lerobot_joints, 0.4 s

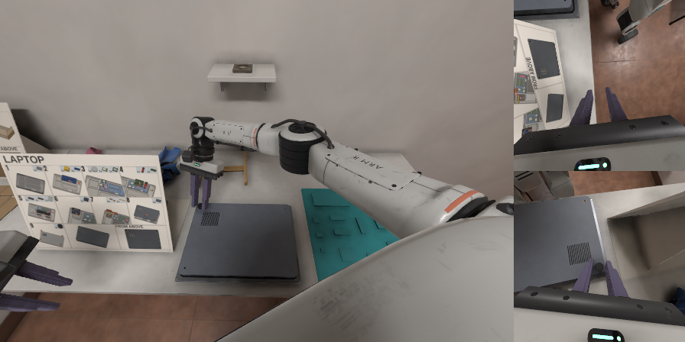R joints 76 0 -91 33 -70 84 -105, 521 11 850, -32 32 -89, 70 71 0, 28. L joints 76 73 -83 120 -97 87 118, 375 327 918, 0 0 -100, -94 33 0, 31. Torso joints 398. Base. Head -24 47. Camera 143 -33 1366, 62 -28 -73, -41 -91 0
{"right_j1.pos": 76.0, "right_j2.pos": -0.2, "right_j3.pos": -91.3, "right_j4.pos": 33.0, "right_j5.pos": -69.9, "right_j6.pos": 84.0, "right_j7.pos": -105.4, "right_grip.pos": 22, "left_j1.pos": 75.6, "left_j2.pos": 73.1, "left_j3.pos": -82.7, "left_j4.pos": 120.2, "left_j5.pos": -97.0, "left_j6.pos": 86.6, "left_j7.pos": 117.7, "left_grip.pos": 24, "t1.pos": 397.6, "forward.pos": 0.0, "left.pos": 0.0, "turn_left.pos": 0.0, "pan.pos": -24.1, "tilt.pos": 46.9}

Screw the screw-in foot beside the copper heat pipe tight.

{"right_j1.pos": 76.0, "right_j2.pos": -0.1, "right_j3.pos": -91.3, "right_j4.pos": 33.2, "right_j5.pos": -69.9, "right_j6.pos": 83.9, "right_j7.pos": -105.3, "right_grip.pos": 16, "left_j1.pos": 75.6, "left_j2.pos": 73.1, "left_j3.pos": -82.7, "left_j4.pos": 120.2, "left_j5.pos": -97.0, "left_j6.pos": 86.6, "left_j7.pos": 117.7, "left_grip.pos": 25, "t1.pos": 397.6, "forward.pos": 0.2, "left.pos": 0.0, "turn_left.pos": 0.0, "pan.pos": -24.0, "tilt.pos": 46.9}
